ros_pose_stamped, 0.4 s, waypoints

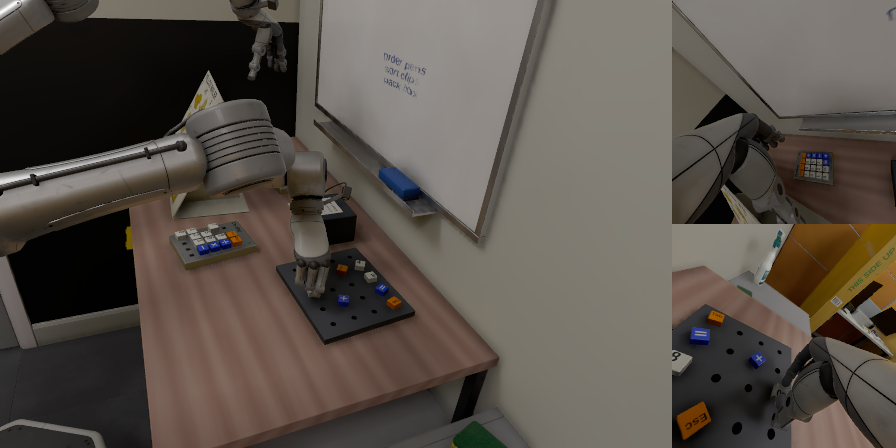R 661 -243 793, -4 2 -100, -46 -89 0, 5, tips 17 36 123, 18 66 124, 7 47 74, -11 44 65. L 800 162 1113, 0 0 -100, -87 -49 0, 104, tips 9 10 133, 25 -112 135, 6 -113 135, -11 -113 131. Base. Camera 214 -817 1379, 56 65 -51, 79 -61 8
right_pose: {position: {x: 0.6609, y: -0.2425, z: 0.7927}, orientation: {x: -0.972, y: 0.235, z: 0.022, w: 0.006}}
right_gripper: {position: 0.0047}
right_thumb: {thumb_x: 0.0172, thumb_y: 0.0359, thumb_z: 0.1227}
right_index: {index_x: 0.0183, index_y: 0.0665, index_z: 0.1236}
right_middle: {middle_x: 0.0067, middle_y: 0.0470, middle_z: 0.0738}
right_ring: {ring_x: -0.0105, ring_y: 0.0440, ring_z: 0.0650}
left_pose: {position: {x: 0.7995, y: 0.1617, z: 1.1130}, orientation: {x: -0.865, y: 0.503, z: 0.001, w: 0.000}}
left_gripper: {position: 0.1037}
left_thumb: {thumb_x: 0.0088, thumb_y: 0.0099, thumb_z: 0.1331}
left_index: {index_x: 0.0249, index_y: -0.1125, index_z: 0.1348}
left_middle: {middle_x: 0.0065, middle_y: -0.1126, middle_z: 0.1353}
left_ring: {ring_x: -0.0114, ring_y: -0.1133, ring_z: 0.1313}
base: {forward: 0.0000, left: 0.0000, turn_left: 0.000}

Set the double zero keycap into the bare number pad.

right_pose: {position: {x: 0.6518, y: -0.2223, z: 0.8316}, orientation: {x: -0.997, y: 0.069, z: 0.019, w: 0.002}}
right_gripper: {position: 0.0000}
right_thumb: {thumb_x: 0.0172, thumb_y: 0.0407, thumb_z: 0.1212}
right_index: {index_x: 0.0184, index_y: 0.0617, index_z: 0.1217}
right_middle: {middle_x: 0.0067, middle_y: 0.0480, middle_z: 0.0720}
right_ring: {ring_x: -0.0105, ring_y: 0.0447, ring_z: 0.0641}
left_pose: {position: {x: 0.7991, y: 0.1621, z: 1.1134}, orientation: {x: -0.863, y: 0.506, z: -0.002, w: 0.000}}
base: {forward: 0.0000, left: 0.0002, turn_left: 0.000}
